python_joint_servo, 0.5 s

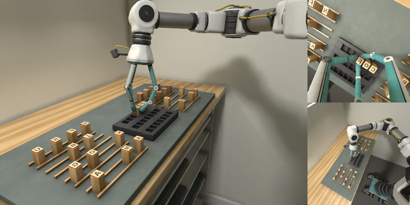R joints 87 54 -81 100 -86 85 -45, 523 -166 63, 1 20 -98, 0 -98 -20, 17, tips 0 -13 198, 15 6 199, -15 6 199. Torso joints 306. Base. Camera 154 386 339, 45 -82 -36, -88 -48 -1
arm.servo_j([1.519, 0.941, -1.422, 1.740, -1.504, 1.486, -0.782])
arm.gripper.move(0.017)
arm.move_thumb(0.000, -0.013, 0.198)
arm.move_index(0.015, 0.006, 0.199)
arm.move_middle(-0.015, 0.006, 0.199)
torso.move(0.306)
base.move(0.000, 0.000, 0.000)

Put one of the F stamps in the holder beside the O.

arm.servo_j([1.519, 0.942, -1.422, 1.741, -1.505, 1.485, -0.781])
arm.gripper.move(0.032)
arm.move_thumb(0.000, -0.022, 0.200)
arm.move_index(0.020, 0.011, 0.200)
arm.move_middle(-0.020, 0.011, 0.200)
